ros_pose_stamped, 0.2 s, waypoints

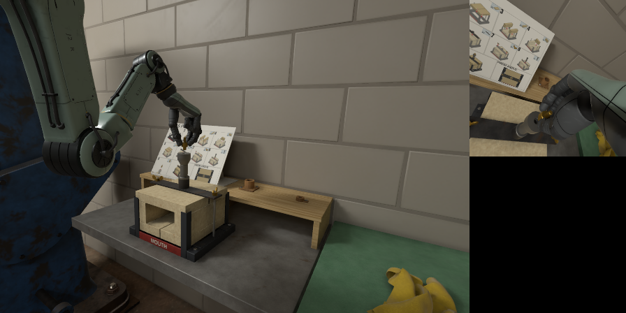R 476 200 1126, 1 0 -100, 100 -9 1, 13, tips 20 39 149, 31 71 150, 8 72 150, -13 51 68. Base. Camera 27 -512 1222, 69 70 -17, 72 -70 4
pose: {position: {x: 0.4756, y: 0.1996, z: 1.1258}, orientation: {x: 0.738, y: 0.675, z: 0.002, w: 0.003}}
gripper: {position: 0.0130}
thumb: {thumb_x: 0.0197, thumb_y: 0.0395, thumb_z: 0.1486}
index: {index_x: 0.0310, index_y: 0.0712, index_z: 0.1500}
middle: {middle_x: 0.0085, middle_y: 0.0719, middle_z: 0.1500}
ring: {ring_x: -0.0134, ring_y: 0.0514, ring_z: 0.0676}
base: {forward: 0.0000, left: 0.0000, turn_left: 0.000}

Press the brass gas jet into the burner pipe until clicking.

pose: {position: {x: 0.4750, y: 0.2008, z: 1.1254}, orientation: {x: 0.738, y: 0.675, z: 0.001, w: 0.001}}
gripper: {position: 0.0003}
thumb: {thumb_x: 0.0207, thumb_y: 0.0517, thumb_z: 0.1452}
index: {index_x: 0.0297, index_y: 0.0646, index_z: 0.1479}
middle: {middle_x: 0.0080, middle_y: 0.0656, middle_z: 0.1475}
ring: {ring_x: -0.0134, ring_y: 0.0509, ring_z: 0.0679}
